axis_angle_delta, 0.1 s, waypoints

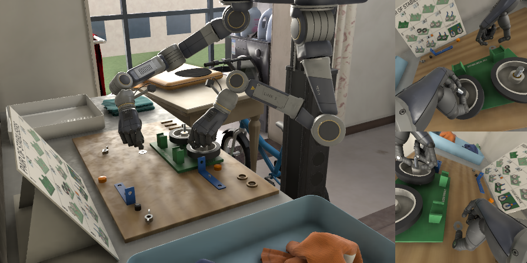R 537 -78 32, -21 8 -97, 34 94 1, 22, tips 16 20 106, 17 70 108, 6 44 73, -10 40 65, -21 39 59. L 383 73 57, -3 -21 -98, -98 -18 7, 12, tips 17 -27 106, 18 -64 108, 6 -44 67, -10 -42 59, -21 -41 54. Base. Camera 876 1076 555, -40 -84 -37, -90 44 -3

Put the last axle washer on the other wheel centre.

right position: 0.0 0.1 -0.2; rotation: -0.02 -0.56 -0.82 0.6; gripper: 2.1; thumb: 0.1 0.1 0.0; index: 0.0 0.1 0.0; middle: 0.0 0.0 0.1; ring: 0.0 0.0 0.0; little: 0.1 0.0 0.0
left position: 0.0 0.0 0.0; rotation: 0.74 0.56 -0.38 0.1; gripper: 0.9; thumb: 0.0 -0.1 -0.1; index: 0.1 0.3 -0.1; middle: 0.0 0.0 -0.1; ring: 0.0 0.0 -0.1; little: 0.1 0.0 0.0
base: 0.0 0.0 0.0
